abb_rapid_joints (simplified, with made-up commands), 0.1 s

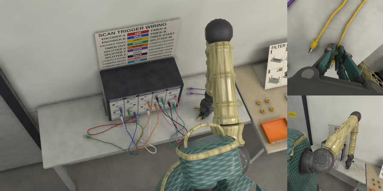R joints 126 29 -30 129 -57 12 -68, 377 -526 18, -1 2 -100, -99 10 1, 11. Torso joints 787. Base. Camera 11 340 1729, 36 -34 -87, -65 -76 3
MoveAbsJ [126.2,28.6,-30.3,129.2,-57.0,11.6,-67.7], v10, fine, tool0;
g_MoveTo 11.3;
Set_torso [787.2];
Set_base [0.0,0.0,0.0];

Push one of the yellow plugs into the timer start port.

MoveAbsJ [127.3,30.2,-29.8,129.2,-51.8,10.1,-73.8], v80, fine, tool0;
g_MoveTo 0.0;
